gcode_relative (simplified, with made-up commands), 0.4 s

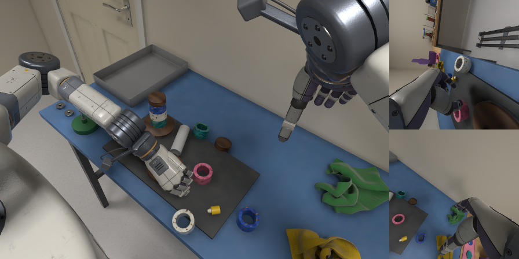R 458 -183 406, 0 0 -100, 100 0 0, 96, tips 15 -12 123, 21 106 124, 4 106 125, -13 107 122, -28 104 102. L 387 1 68, 53 -22 -82, 38 92 0, 21, tips 15 -22 125, 15 -71 126, 6 -44 75, -10 -40 66, -21 -39 60. Camera 119 -219 675, 54 39 -74, 63 -78 5

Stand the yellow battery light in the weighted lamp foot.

T2 G91 G1 X3.1 Y-33.4 Z12.4 A-1.4 B-3.2 C-4.9 S20.4
